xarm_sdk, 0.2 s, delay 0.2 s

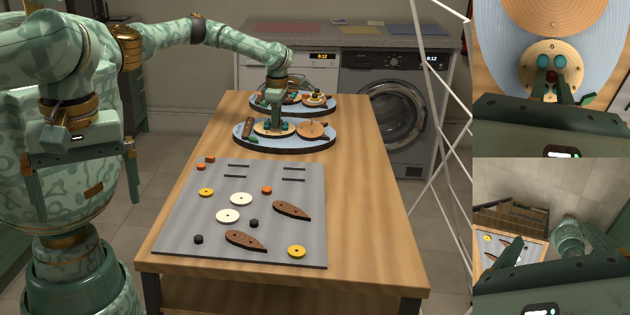R 481 -284 268, 1 0 -100, -65 -76 0, 110. L 377 566 51, 0 0 -100, 18 -98 0, 20. Base. Camera 912 -631 594, -44 77 -45, 87 49 -2
right.set_servo_cartesian([480.8, -283.5, 267.5, -179.8, -0.2, -40.2])
right.set_gripper_position(850)
left.set_servo_cartesian([376.6, 566.1, 51.1, 180.0, -0.2, 10.4])
left.set_gripper_position(155)
base.move(0.0, 0.0, 0.0)

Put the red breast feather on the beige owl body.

right.set_servo_cartesian([481.1, -283.5, 267.3, -179.8, -0.2, -40.2])
left.set_servo_cartesian([376.1, 565.9, 41.1, 180.0, -0.2, 10.4])
left.set_gripper_position(0)
base.move(-0.1, 0.0, 0.0)
